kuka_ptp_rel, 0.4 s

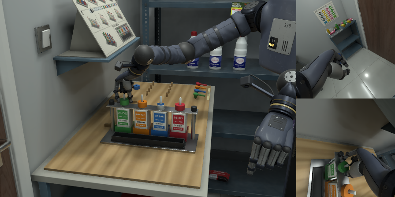R joints 58 20 -54 74 17 -109 96, 644 -223 161, 0 0 -100, 41 -91 0, 9, tips -2 30 125, 32 63 126, 6 45 69, -10 42 62, -21 41 56. L joints 78 81 -94 124 31 -71 107, 499 410 202, 24 -5 -97, -69 -71 -14, 0, tips 15 -37 124, 17 -57 126, 6 -44 74, -10 -40 66, -21 -39 60. Torso joints 781. Base. Camera 915 931 610, -29 -89 -35, -95 31 -1

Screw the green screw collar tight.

R: GRIP(1.9)
R: SET_thumb({thumb_x 5.9, thumb_y -1.0, thumb_z -2.5})
R: SET_index({index_x -5.6, index_y 2.0, index_z -0.9})
L: PTP_REL {A1 -0.01, A2 0.03, A3 -0.01, A4 -0.02, A5 0.00, A6 0.05, A7 -0.01}
L: GRIP(0.2)
